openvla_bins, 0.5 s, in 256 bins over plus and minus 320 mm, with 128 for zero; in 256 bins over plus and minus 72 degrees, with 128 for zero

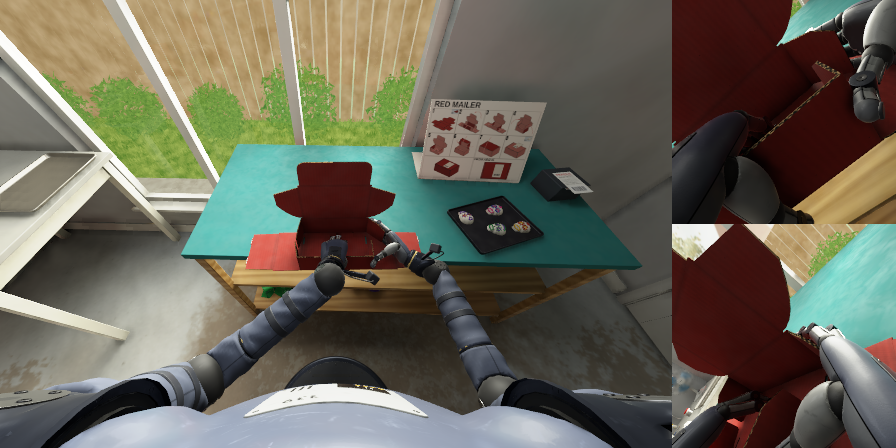R 93 56 707, -100 3 2, -1 -78 63, 96, tips 18 -37 106, 24 129 107, 4 130 108, -13 131 104, -31 124 83. L 14 114 723, 2 42 91, -11 90 -42, 82, tips 14 2 124, 21 -96 126, 4 -95 126, -12 -96 122, -28 -97 106. Base. Head 0 53. Camera 1450, 0 -61 -79

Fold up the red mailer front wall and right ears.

128 132 133 128 128 128 255 127 128 128 127 128 128 128 128 128 128 128 128 128 127 129 128 128 128 128 128 128 229 128 128 128 128 128 128 127 129 127 128 128 128 128 128 128 128 128 128 128 128
